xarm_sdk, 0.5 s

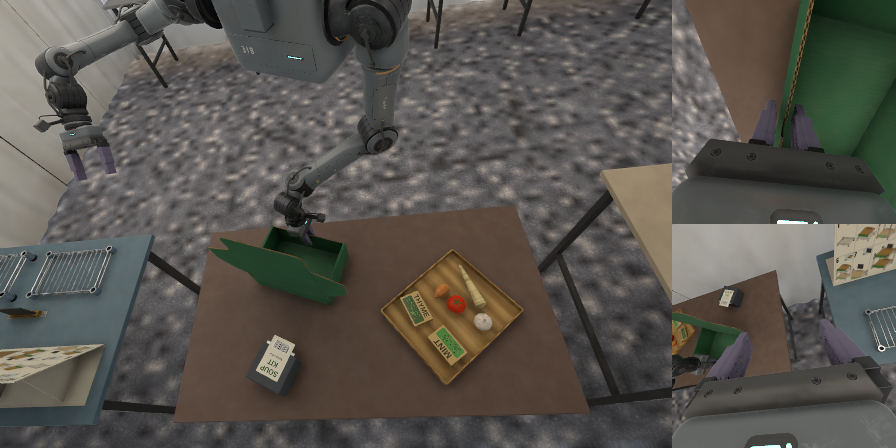R 455 -454 489, 58 39 -71, 45 -89 -13, 94. L 242 34 78, -2 12 -99, 99 13 0, 24. Base. Camera 656 518 1107, -41 -34 -84, -44 89 -14
right.set_servo_cartesian([454.7, -453.8, 489.0, -169.9, -43.8, 19.6])
right.set_gripper_position(850)
left.set_servo_cartesian([242.4, 34.0, 77.8, -179.9, -7.1, 97.4])
left.set_gripper_position(218)
base.move(0.0, 0.0, 0.0)

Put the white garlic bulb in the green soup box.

left.set_servo_cartesian([241.9, 34.9, 89.3, -179.9, -7.1, 97.4])
left.set_gripper_position(430)
